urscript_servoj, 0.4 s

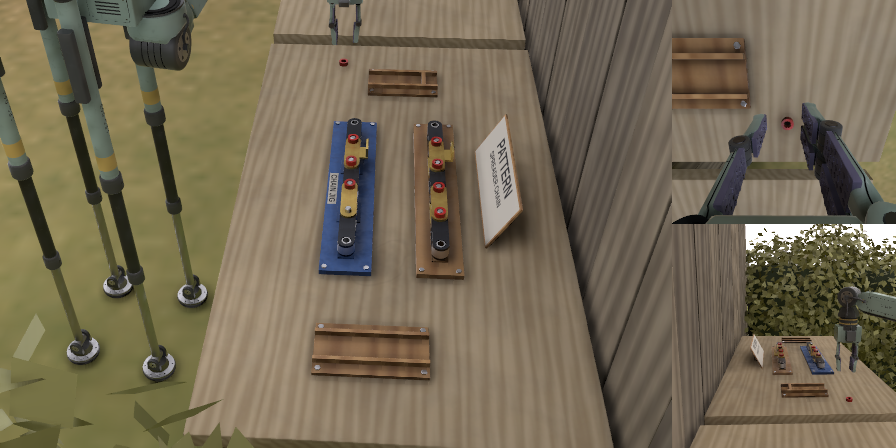R joints -89 105 73 108 70 101 58, 603 231 114, 0 -1 -100, -99 -15 0, 37. Torso joints 618. Base. Camera 952 -1498 1125, -16 71 -68, 98 21 -1
servoj([-1.5456, 1.8257, 1.2675, 1.8914, 1.2231, 1.7637, 1.0053])
rq_move(176)
set_torso([0.618])
set_base([0.000, 0.000, 0.0000])

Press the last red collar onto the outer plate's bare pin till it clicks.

servoj([-1.6293, 1.7773, 1.3933, 1.9125, 1.3181, 1.6648, 1.1116])
